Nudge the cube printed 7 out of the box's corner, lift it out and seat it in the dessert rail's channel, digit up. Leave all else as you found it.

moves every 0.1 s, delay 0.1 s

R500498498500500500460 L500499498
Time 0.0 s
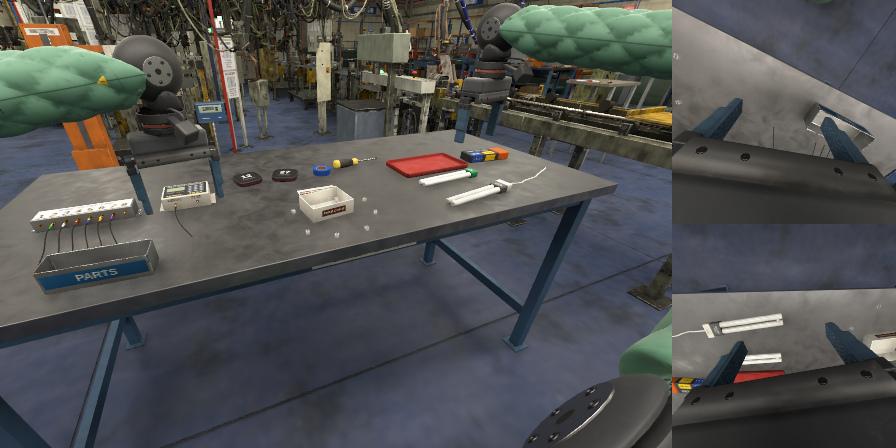C531 R583550433500600500417500444110e655510329 L431564374500600500417500444110e348526280

R494500499500500500460
R485503501500500500460
R475506504500501500460 L499498499
R466508506501501500460
R459510507501501500500
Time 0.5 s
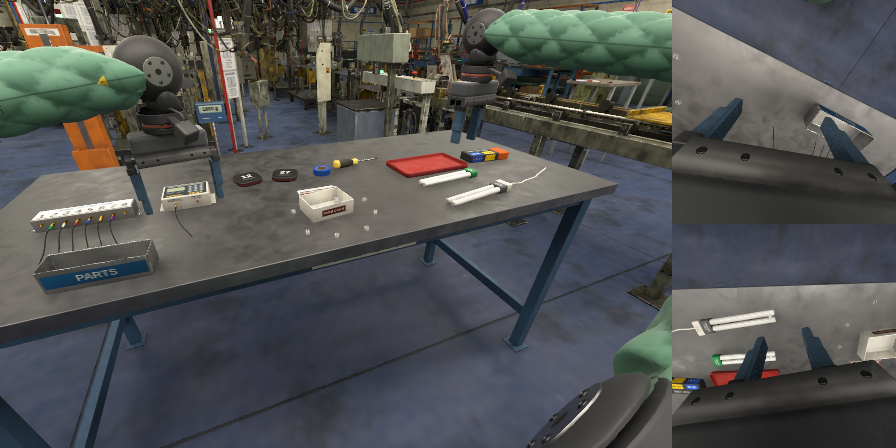C531 R574552434500600500416500445039e652509333 L431564374500600500417500444110e347526280

R454511508500502500500
R450512508
R450513509501502501500
R449513509
R448513509501501501500
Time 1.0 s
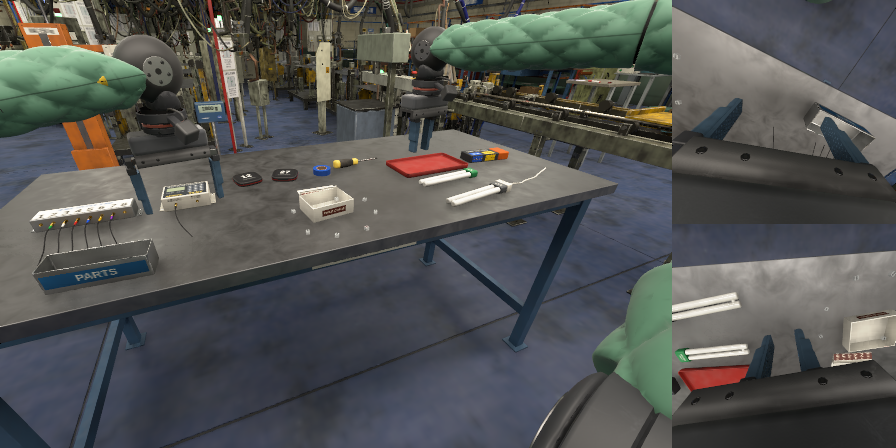C531 R549560440501600500415500448030e637498345 L431564374500600500417500444110e348526280

R449513509500502501500e452480528
R450513509
R453514509501501500500
R456517508501502500500
R460519507
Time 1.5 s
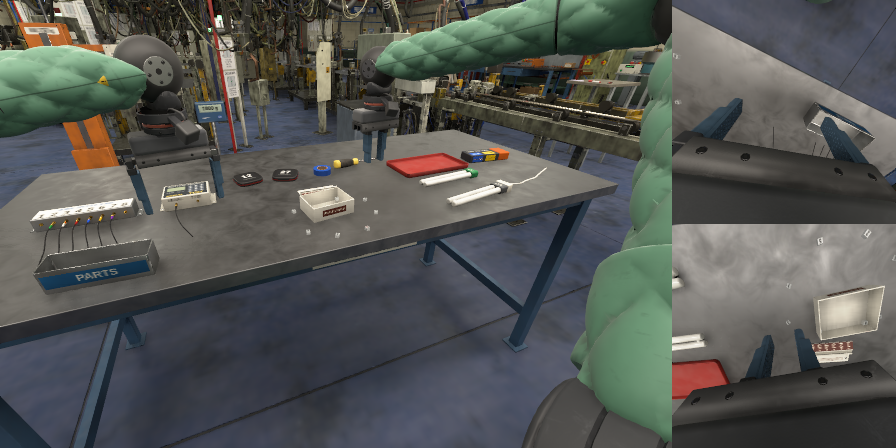C531 R522569445501600500413501450030e614488357 L431564374500600500417500444110e348526280

R466518506
R472517505501500501500
R477515503
R483511501
R488508501
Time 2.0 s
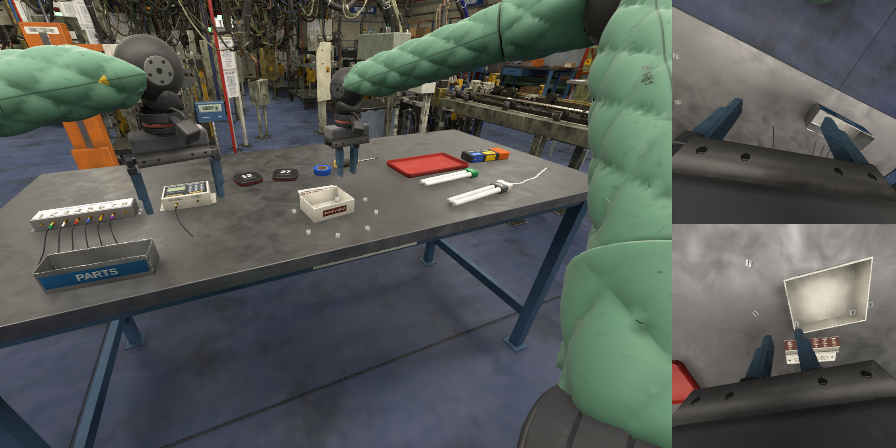C531 R506579448501600500413500451030e598487366 L432564374500600500417500444110e349526280

R494504500
R496501500
hold
hold
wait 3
R500497498
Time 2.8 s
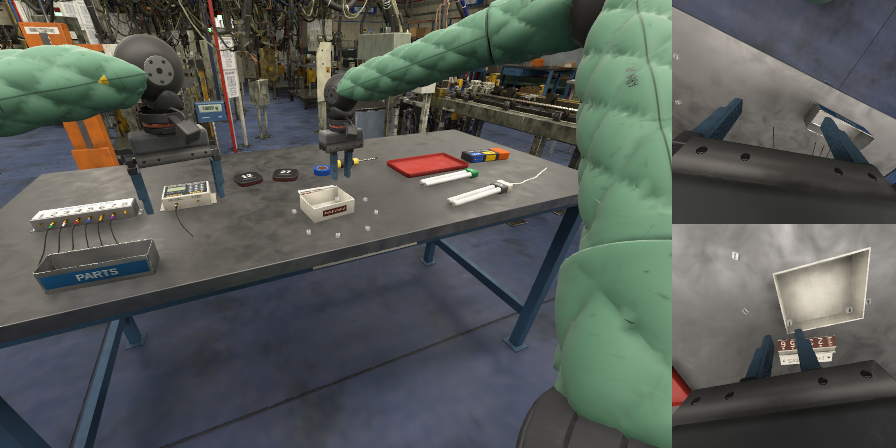C531 R503582449500600500413500451030e594488368 L432564374500600500417500444110e348526280

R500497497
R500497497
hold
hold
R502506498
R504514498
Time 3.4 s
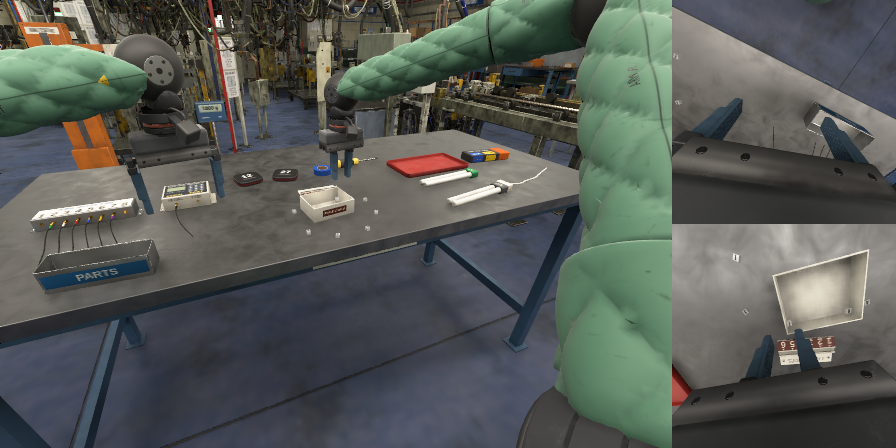C531 R503581449500600500413500451030e595488368 L432564374500600500417500444110e348526280

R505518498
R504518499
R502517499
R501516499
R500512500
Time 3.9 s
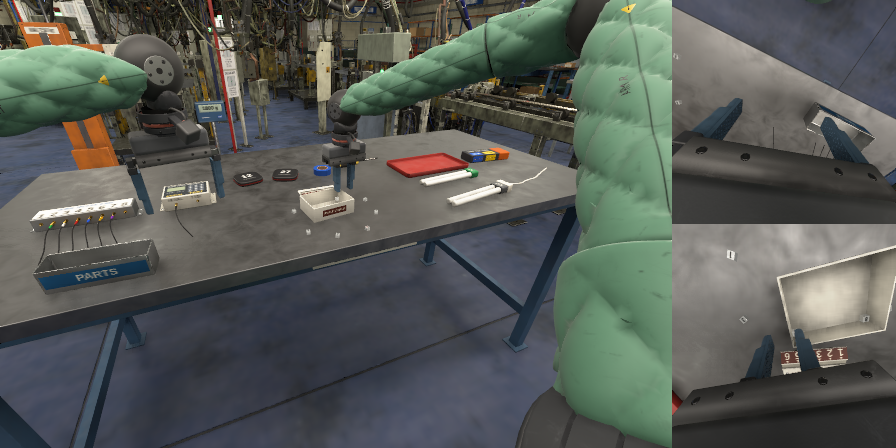C531 R505592449500600500413500451030e595491370 L432564374500600500417500444110e348526280

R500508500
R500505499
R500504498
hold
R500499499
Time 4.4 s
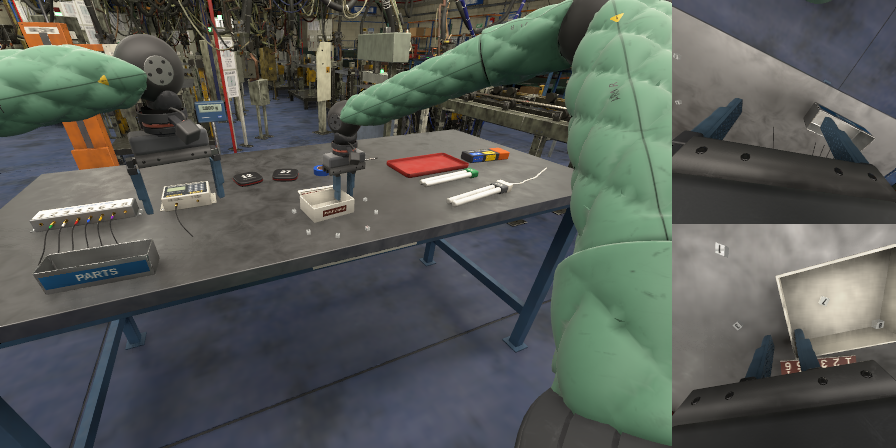C531 R505597449500600500413500451030e595493371 L432564374500600500417500444110e348526280

hold
hold
R500490498
R500482498
R500476498e493495500
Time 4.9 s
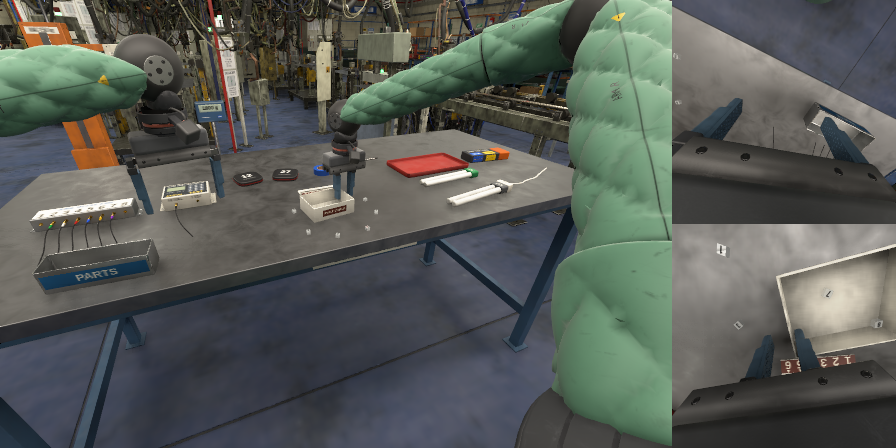C531 R505595449500600500413500451030e595493371 L432564374500600500417500444110e348526280

R499474497500501500500e492493499
R495482490500508500500
R492493482500515500500
R490497479500518500500
R490498478500518500500e493498502
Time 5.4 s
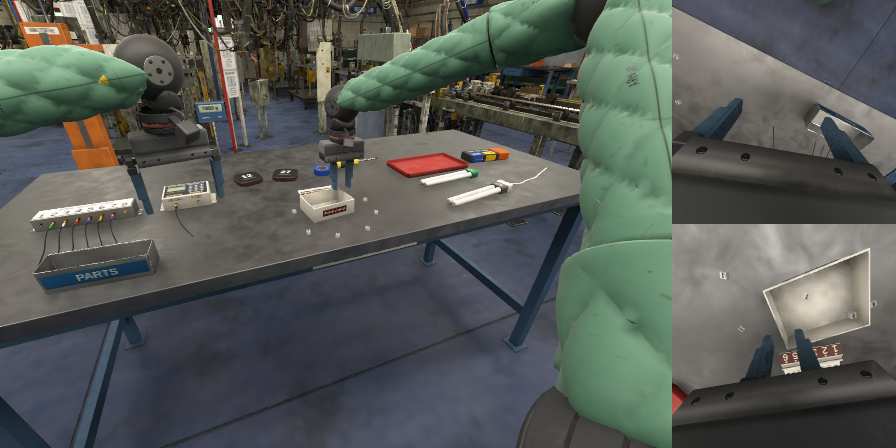C531 R503588444500600500406500465030e595487367 L432564374500600500417500444110e348526280

R490497478500518500500e498505504
R491498479500518500500e495502503
R493498482500516500500
R494497485500513500500
R496498490500507500500
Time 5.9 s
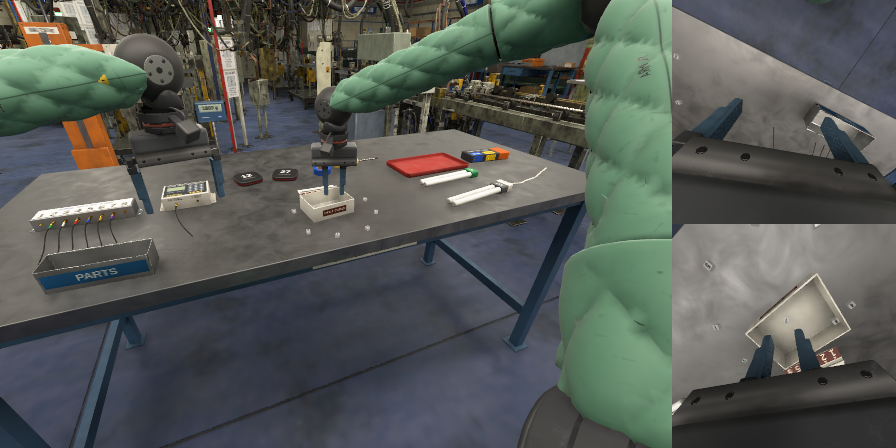C531 R498587434500600500400500495030e595484365 L432564374500600500417500444110e348525280

R497498495
hold
R500498498
hold
hold
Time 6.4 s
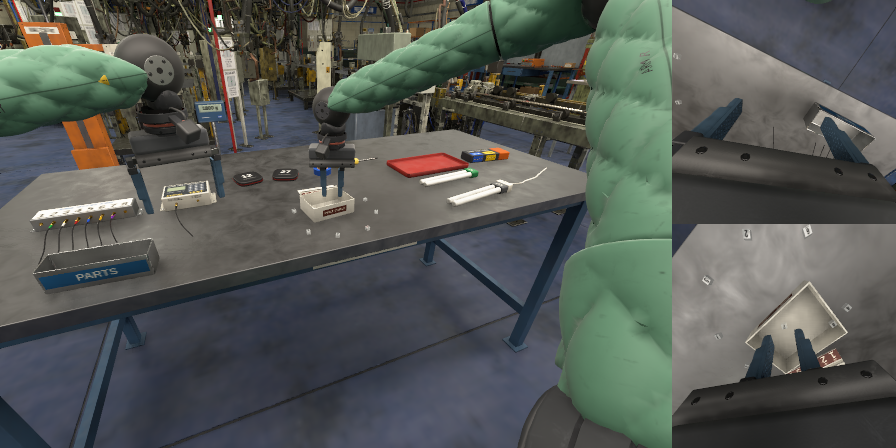C531 R497587432500600500400500501030e594482364 L432564374500600500417500444110e349526280

hold
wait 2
R500502498500500500488
R500507497500499500500
R500511497
R500513498500498500500
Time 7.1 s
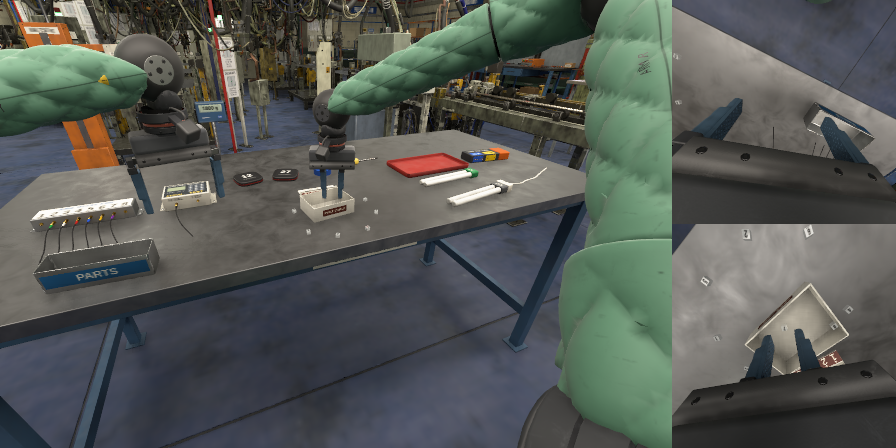C531 R497588432500600500400500501030e594483365 L432564374500600500417500444110e349526280

R500513499
R500513499
R499509498
R500505498
hold
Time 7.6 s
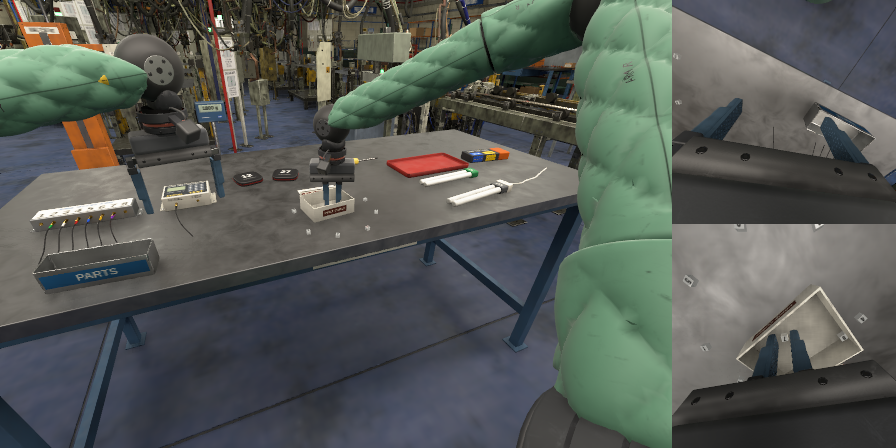C531 R497597431500600500400500499018e593486367 L432564374500600500417500444110e349526280

R500499499
hold
hold
R500498499500500500496
hold
R500498498501500500496
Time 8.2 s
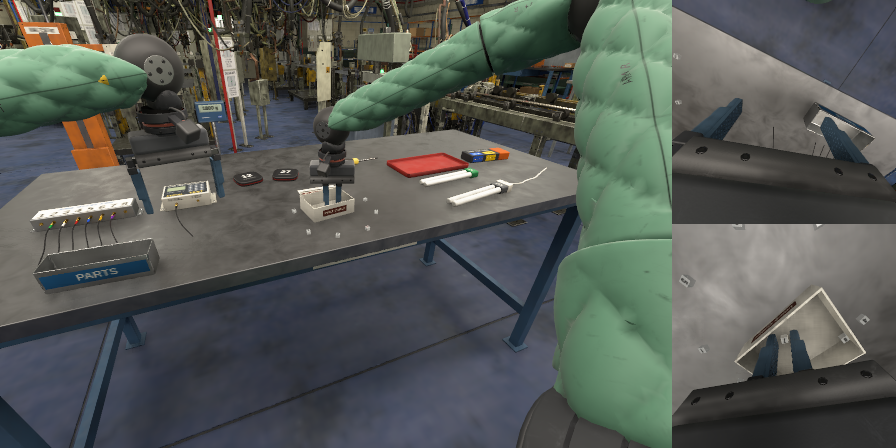C531 R497598431500600500400500499015e593486368 L432564374500600500417500444110e349525280

R500498498501500500496
hold
R500498499500500500496
R500498499500500500497
hold
hold
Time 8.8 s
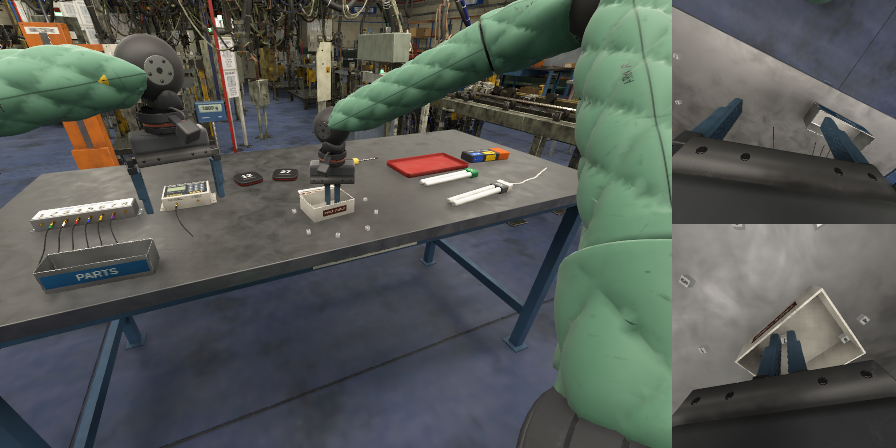C531 R497598431500600500400500499010e593486367 L432564374500600500417500444110e349525280

hold
hold
hold
R499491499
R499482499
R500474498
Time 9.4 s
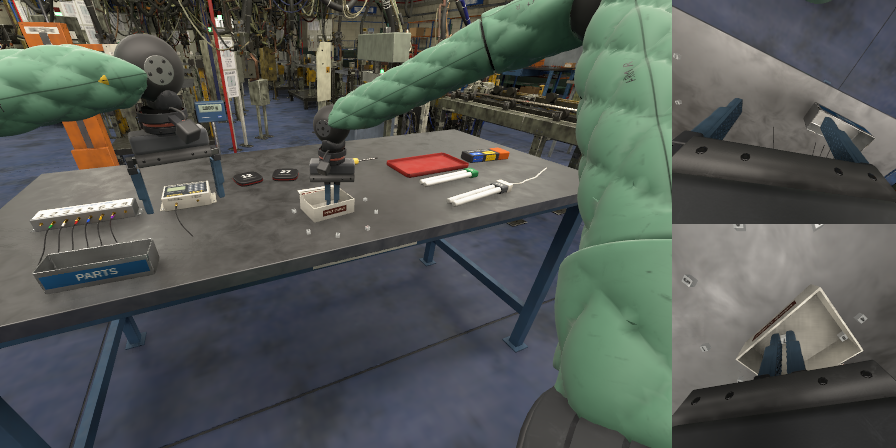C531 R497595431500600500400500499008e593486367 L432564374500600500417500444110e349526280

R500471500
R495477511500495500500
R489486523500489499500
R486494532500485499500
R485499535500485500500
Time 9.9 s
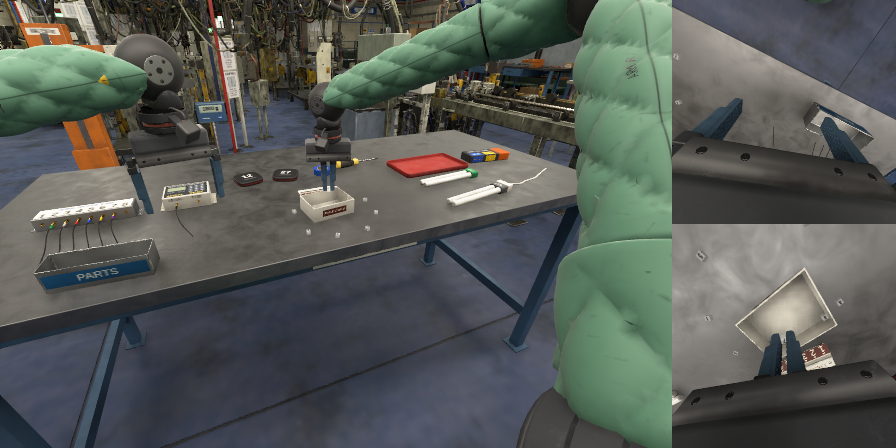C531 R494585439501600500401501487008e591484367 L432564374500600500417500444110e348526280

R486500534500485500500
R486501532500486500500
R488505526501490500500
R491509521501494500500
R494511513501497501500
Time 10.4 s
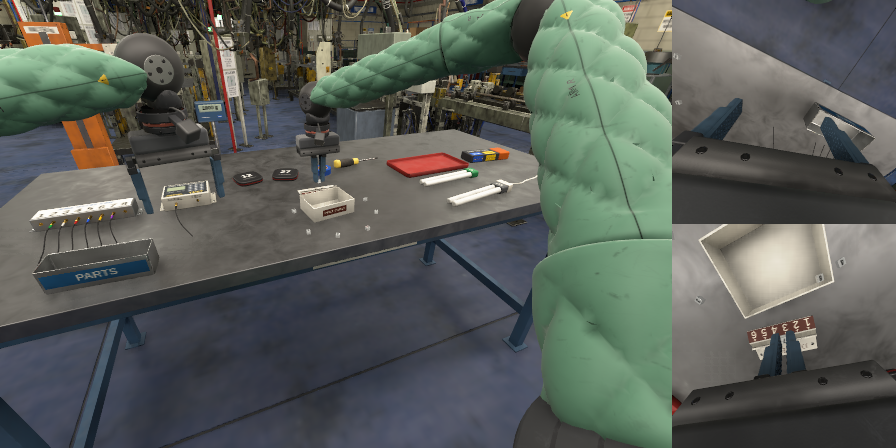C531 R487587456501600500407501464008e580492376 L432564373500600500417500444110e349525280

R497512506
R500508501
R500504499
R500501498
R500500498
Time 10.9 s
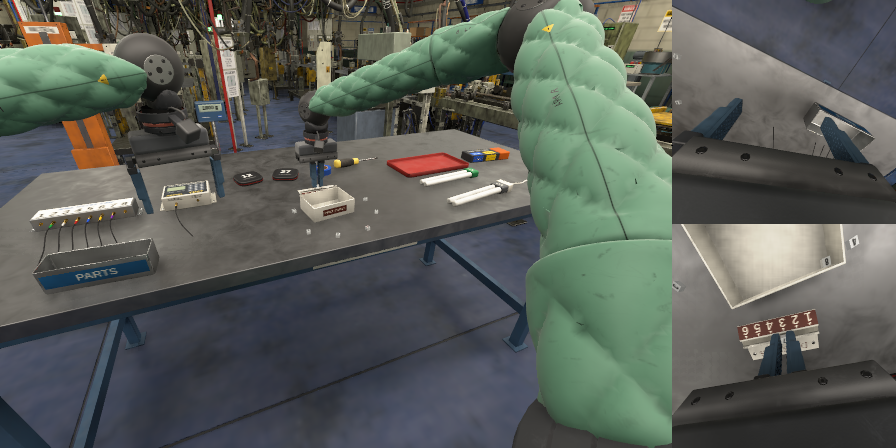C531 R486593459500600500407500463008e577496379 L432564373500600500417500444110e349525280

hold
R500499499
hold
R499499498
hold
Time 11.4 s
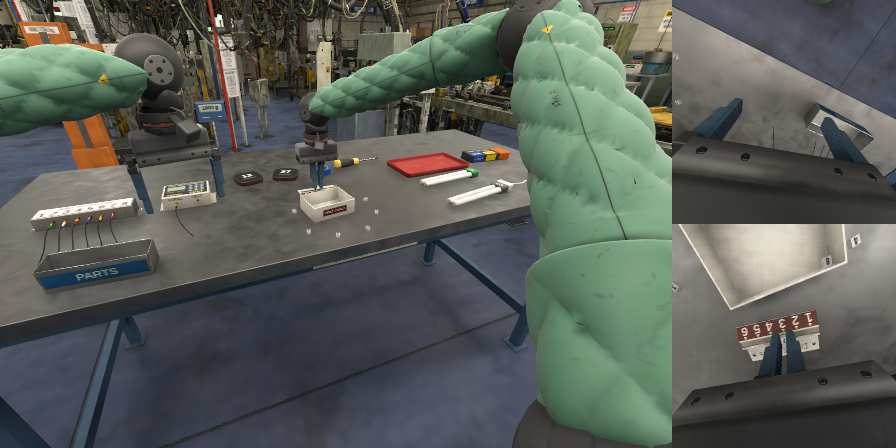C531 R486593459500600500407500463008e577496379 L432564373500600500417500444110e349525280

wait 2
R500499499
R500500498
R499500498
R500500499
R500500499
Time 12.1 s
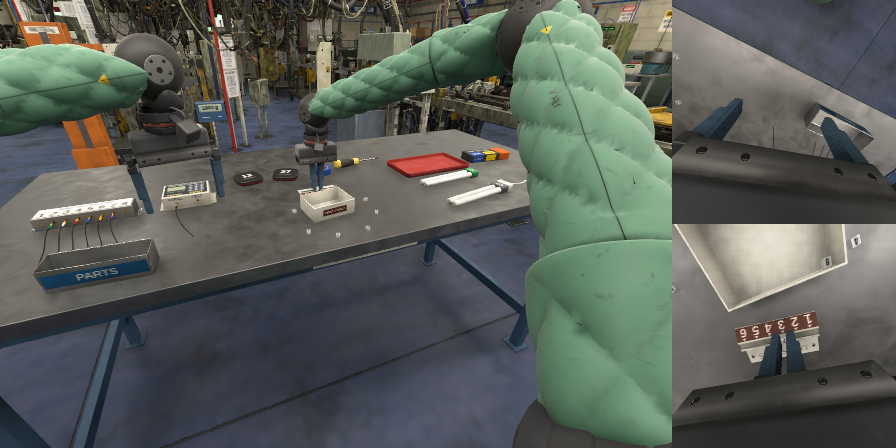C531 R485594459500600500407500463008e576496379 L432564373500600500417500444110e349525280

R500500499
R499500500
R499501500 L500499499
R500501499
R501500498
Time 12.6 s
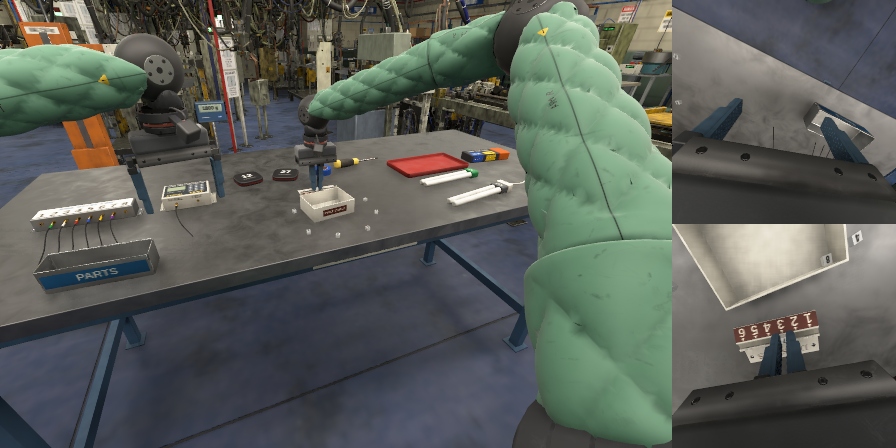C531 R485595460500600500407500463008e576497380 L432564374500600500417500444110e349525280

hold
R500499498
hold
hold
R500499498500500500516
hold
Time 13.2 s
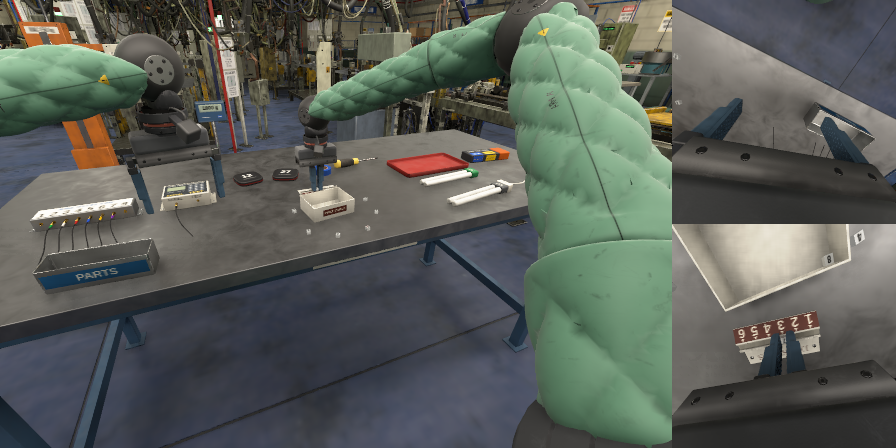C531 R485596460500600501407500463008e576497379 L432564374500600500417500444110e349525280

hold
hold
R500492499e488502504
R500483498
R500473496
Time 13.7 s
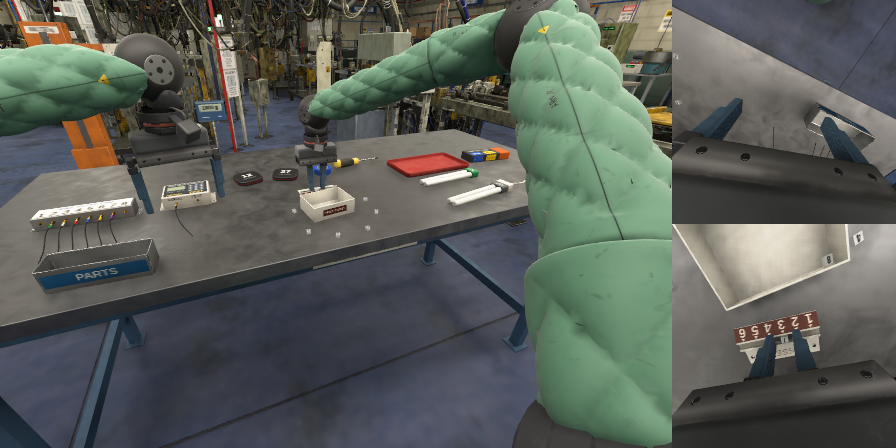C531 R485594459500600500407500463024e576496379 L432564373500600500417500444110e349525280

R502465492
R504465489e503495497
R505469486e509503500
R505477487e509508502
R504483490e503505502
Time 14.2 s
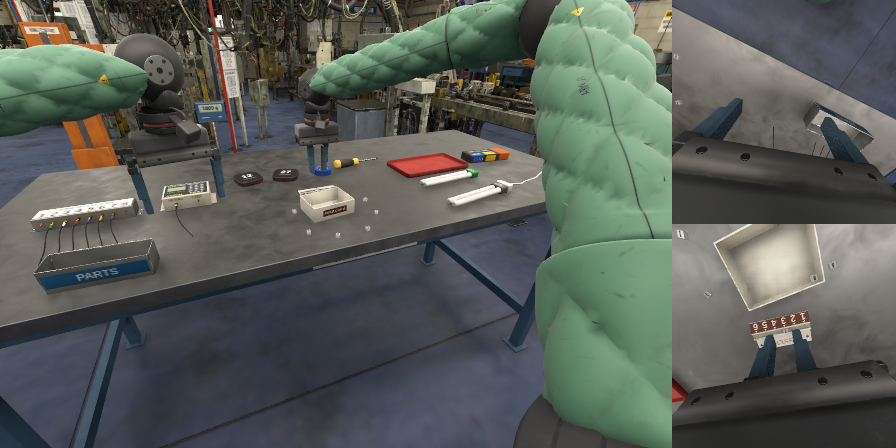C531 R487580455500600501407500462024e582491375 L432564374500600500417500444110e349525280

R502489492e496502503
R500493495e493503504
hold
hold
hold
hold
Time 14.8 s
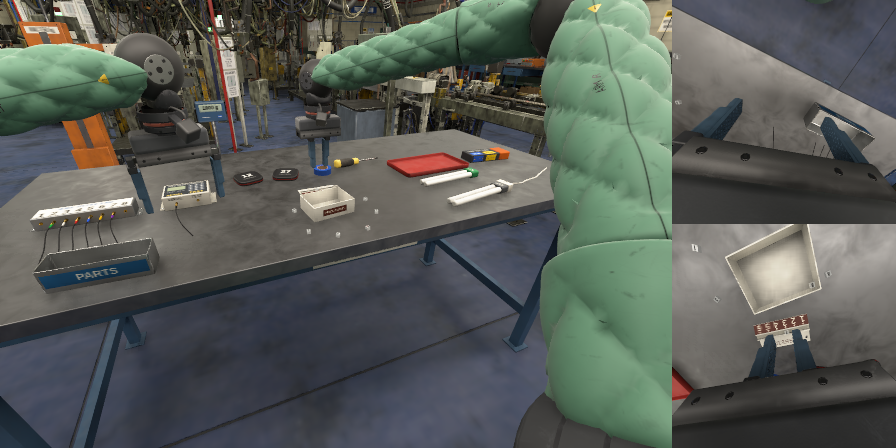C531 R488574453500600500407500463024e585491374 L432564374500600500417500444110e349525280

hold
R500497498
hold
hold
hold
hold
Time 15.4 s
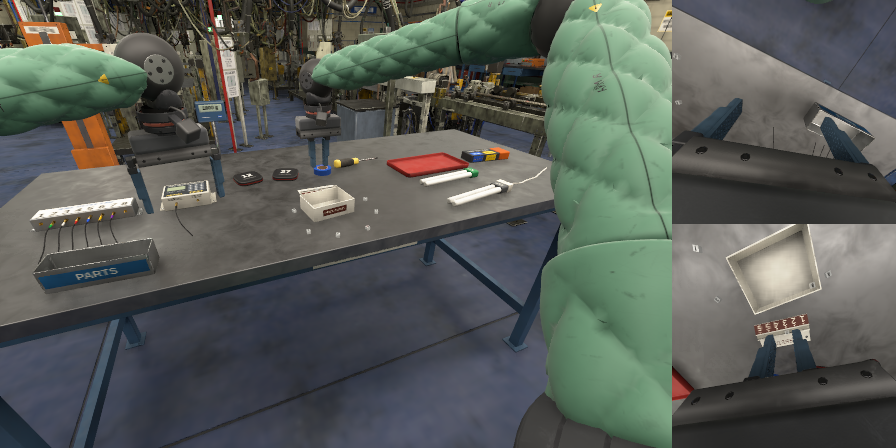C531 R488574452500600500407500463024e585491373 L432564374500600500417500444110e349525280

hold
hold
hold
hold
hold
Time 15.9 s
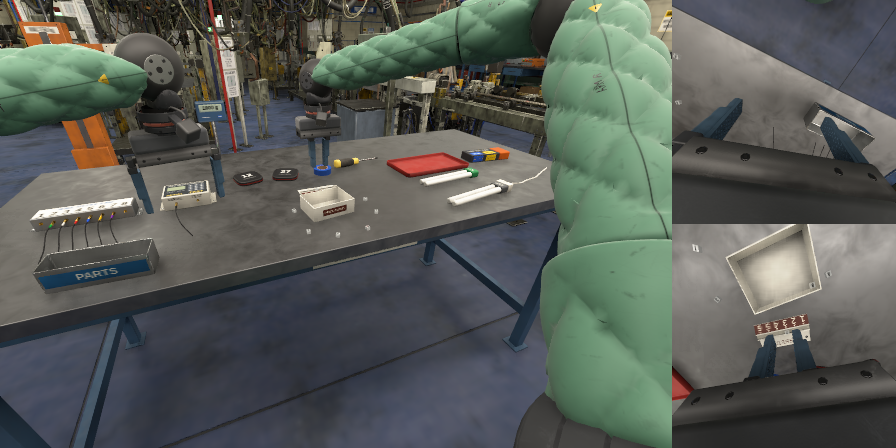C531 R488574452500600500407500463024e585491373 L432564374500600500417500444110e349525280

done
